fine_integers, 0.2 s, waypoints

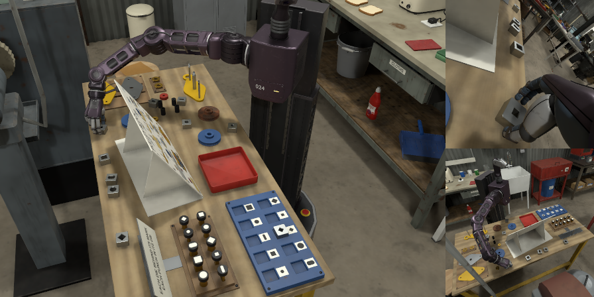R 381 -592 844, 0 -1 -100, 95 32 0, 46, tips 12 10 105, 20 69 106, 5 69 106, -8 34 55, -18 33 50. Base. Camera 1349 397 1843, -69 -32 -65, -43 90 1
38129,-59184,84374,18252,25531,-73,4579,1243,1017,10470,1983,6851,10586,526,6861,10566,-792,3405,5516,-1816,3262,4955,0,0,0

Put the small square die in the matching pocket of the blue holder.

38209,-59091,84375,18256,25530,-74,4566,1251,970,10467,1983,6921,10584,522,6936,10573,-793,3412,5483,-1797,3269,4958,7,10,2
